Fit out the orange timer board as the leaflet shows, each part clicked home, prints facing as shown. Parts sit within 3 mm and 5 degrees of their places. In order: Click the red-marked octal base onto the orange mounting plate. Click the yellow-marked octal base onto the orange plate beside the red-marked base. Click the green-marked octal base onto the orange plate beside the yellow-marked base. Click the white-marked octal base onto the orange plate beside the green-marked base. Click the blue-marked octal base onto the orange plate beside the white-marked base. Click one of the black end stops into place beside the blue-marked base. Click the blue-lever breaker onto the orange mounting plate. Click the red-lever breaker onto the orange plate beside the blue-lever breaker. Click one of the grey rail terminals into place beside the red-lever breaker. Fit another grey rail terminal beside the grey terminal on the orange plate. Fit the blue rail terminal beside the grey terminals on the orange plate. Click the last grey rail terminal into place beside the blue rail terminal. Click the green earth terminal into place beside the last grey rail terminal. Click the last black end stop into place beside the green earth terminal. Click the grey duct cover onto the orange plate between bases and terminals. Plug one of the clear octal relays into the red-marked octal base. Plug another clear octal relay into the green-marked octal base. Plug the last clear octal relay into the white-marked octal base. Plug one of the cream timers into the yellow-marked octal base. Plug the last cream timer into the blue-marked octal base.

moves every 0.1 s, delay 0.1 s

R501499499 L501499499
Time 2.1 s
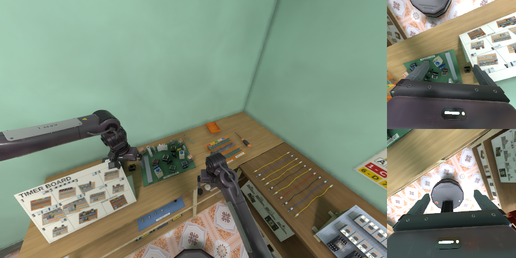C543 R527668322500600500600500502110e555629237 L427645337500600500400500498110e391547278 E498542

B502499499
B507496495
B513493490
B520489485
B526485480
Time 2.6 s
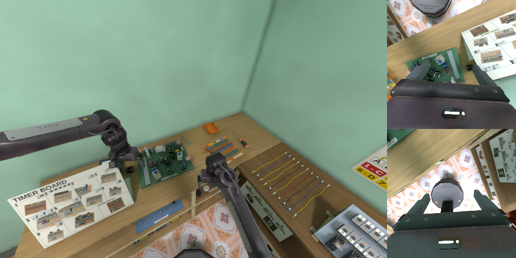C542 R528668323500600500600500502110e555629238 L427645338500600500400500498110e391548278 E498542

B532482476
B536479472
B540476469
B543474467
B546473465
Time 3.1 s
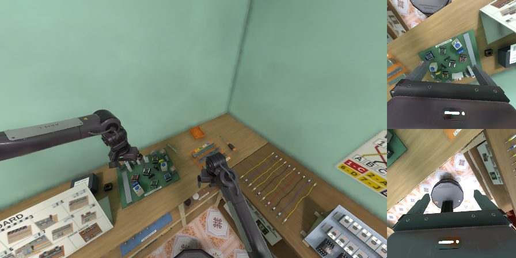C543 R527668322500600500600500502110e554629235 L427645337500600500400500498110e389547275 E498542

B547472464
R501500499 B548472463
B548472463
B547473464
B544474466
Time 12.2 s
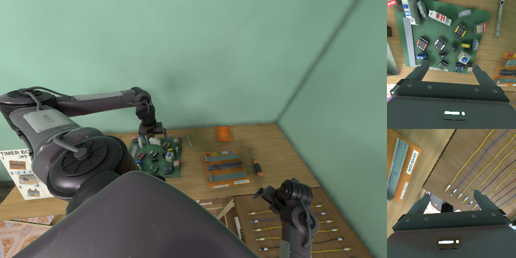C548 R587668279500600500572500431110e548626198 L451650360500600499600500508110e403552311 E543548

R500519499e501520502 L500519499e501520501
R500520499e501520501 L500519498e501521501
R500520499e501520501 L500519498e501520501
R500519498e501520501 L500519499e501520502
R500518498e501520502 L500518499e501520501
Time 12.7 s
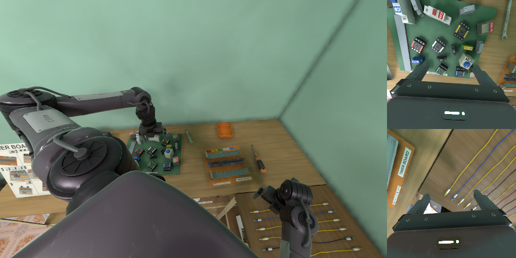C548 R587668279500600500572500431110e548627199 L450651360500600499600500508110e403553311 E543548

R500516499e500520502 L500515499e500520500
R500511499e500518503 L500511498e500519499
R500505499e501510502
hold
hold
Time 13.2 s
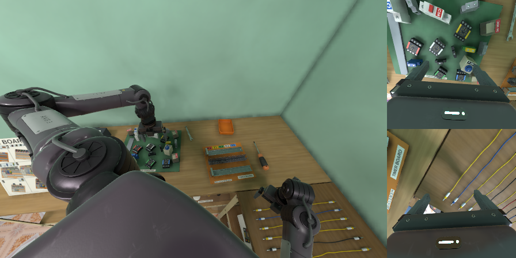C548 R587666279500600500572500431110e548627199 L451648360501600500600500508110e403553310 E543548

hold
hold
L495489499501496501460
L488480498501490501460
Re500500501 L473482498500479500460e491490484
L458490499500469499460e491481481
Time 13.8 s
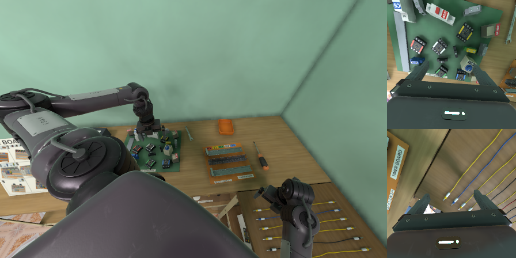C548 R587666279500600500572500431110e547627199 L444643360500600500597500525093e400551306 E543548

L449497499500465500472e491479480
L449502500500465500500e494485484
L455514500500465500500e497493491
L463525500501466501500e499500498
L476528499501471501500e502505505
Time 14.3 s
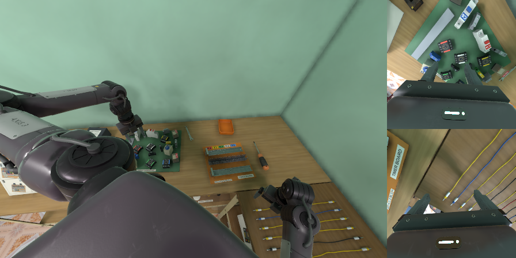C548 R587666279500600500572500431110e548627199 L419648361500600500561500579065e397545299 E543548

L489525499501479500500e503506508
L496518498500489500500e503506508
L499510499
L500505498
L500501498
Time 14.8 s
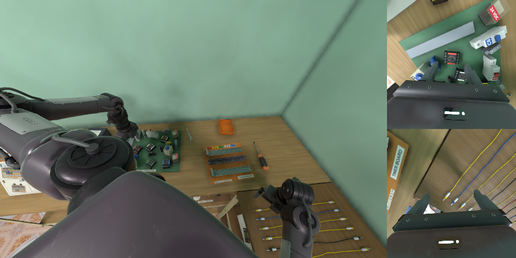C548 R587666279500600500572500431110e548627199 L416658361500600500544500590065e398547301 E543548

hold
hold
L500507499
L501516499
L501525498
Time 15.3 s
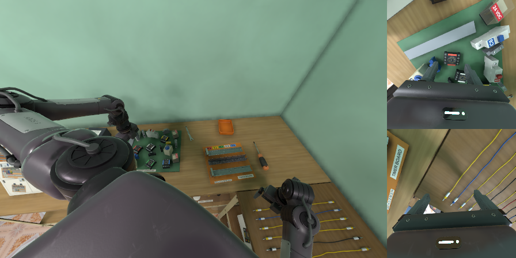C548 R587666279500600500572500431110e548627199 L416661361500600500544500590065e399548303 E543548

L500530499
L500528499
L500521498
L500512498501499500500
L500506498
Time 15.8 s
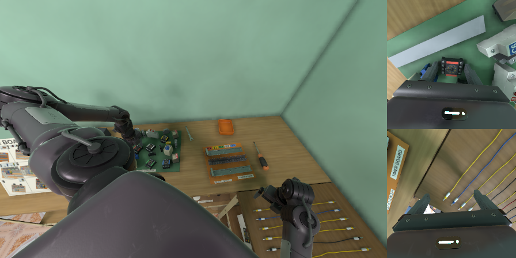C548 R587666279500600500572500431110e548627199 L416675361500600500543500590065e403550310 E543548

hold
hold
L500499500
hold
hold
hold
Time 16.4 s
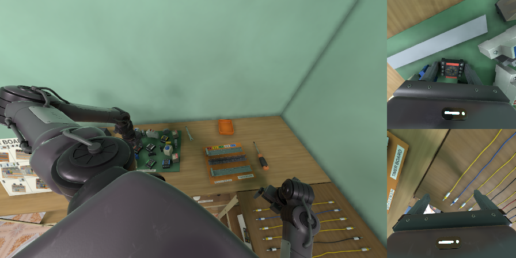C548 R587666279500600500572500431110e548627199 L416675361500600500543500590065e403550311 E543548

L500499498500500500460
L500499498500500500460
L500499499500500500460
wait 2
L500499498500500500460
L500499498500500500490
L500499499500500500490
L500499499500500500490
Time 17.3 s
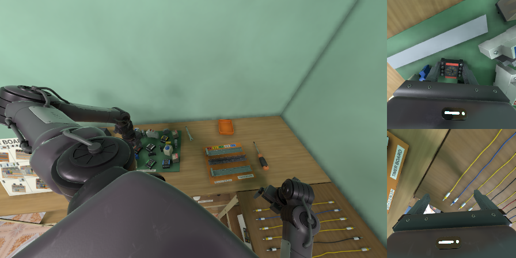C548 R587666279500600500572500431110e548627199 L416675361500600500543500590051e403550311 E543548

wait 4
L500486498
L501472498e490497483
L506460498500499500500
L514455498500497500500
L529464497500495500500
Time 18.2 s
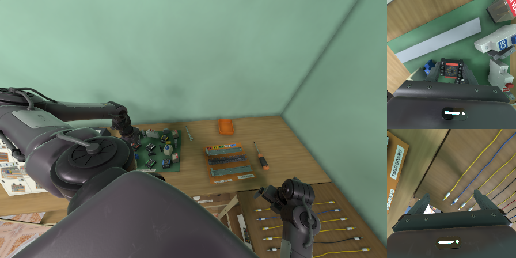C548 R587666279500600500572500431110e548627199 L418662361500600501542500591051e399547302 E543548

L544479497500494500500
L552490498500493500500
L554497498499493500500
L554500496499493500500
L554500496500493500500
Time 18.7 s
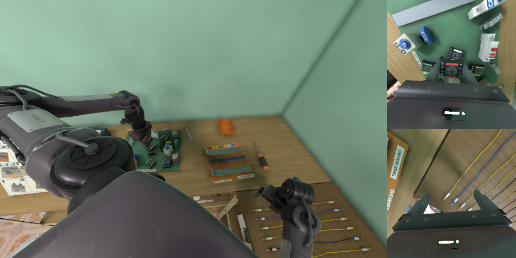C548 R587666279500600500572500431110e548627199 L446654359499600500529500596051e403550310 E543548

L554499496500493500500
L554499496500493500500
L554499496500493499500
L553499496501493499500
L553499496501493500500
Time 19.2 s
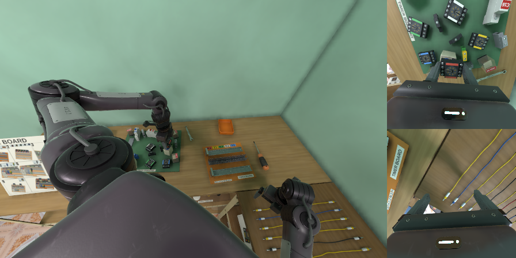C548 R587666279500600500572500431110e547627199 L472654358500600500517500599051e416554326 E543548

L553499496500493500500e540504531
L554499497500493500500e543503528
L554498498500493500500
L552500495500493500500
L553499496501493499500
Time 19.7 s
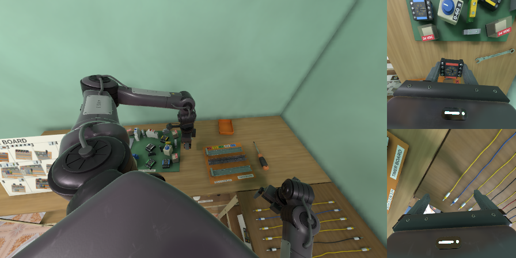C548 R587666279500600500572500431110e547627199 L505655356499600500502500600051e439558340 E543548

L553501496500493499500
L551505496500493500500
L545518496500493500500
L536530497501494500500
L520534498501496500500
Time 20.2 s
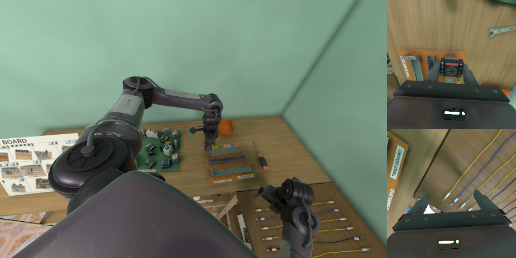C548 R587666279500600500572500431110e547627199 L528660354499600500490500600051e464564344 E543548

L507529499501498499500
L500519499500499499500e507508498
L499510499e505503499
L499504499e505500500
Le503501500
